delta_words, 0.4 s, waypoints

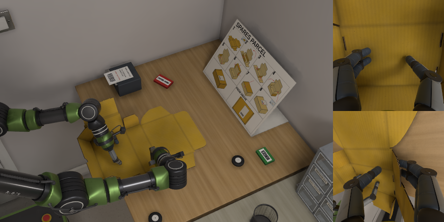R -43 1305 787, -21 90 37, 36 43 -83, 35, tips 0 -24 144, 12 28 146, -12 28 146. L -201 1340 865, 25 96 11, 30 3 -95, 76, tips 0 47 146, 12 -46 146, -12 -47 146. Base. Camera 2121, 0 78 63, 100 0 0

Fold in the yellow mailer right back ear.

R left 7 down 3 away 23 tipnear 20 ccw 2 tipright 1 close 18t500499501i500496501m500498500 L down 15 away 1 tipaway 0 open 1t500503501i500500500m500503502 B500500500
